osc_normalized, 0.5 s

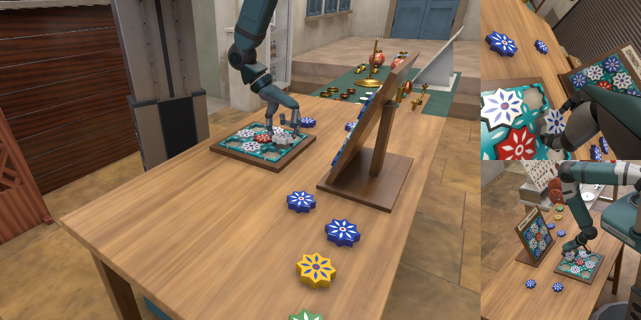R 359 193 54, 16 -12 -98, 68 73 2, 29, tips 15 16 124, 15 76 126, 7 44 67. Base. Camera 954 -259 392, -77 41 -49, 48 87 -4

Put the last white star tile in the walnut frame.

[-0.002, 0.002, -0.032, 0.003, 0.009, -0.007, 0.70, 0.000, 0.000, 0.000, 0.000, 0.000, 0.000, 0.000, 0.000, 0.000, 0.000, 0.000, 0.000]
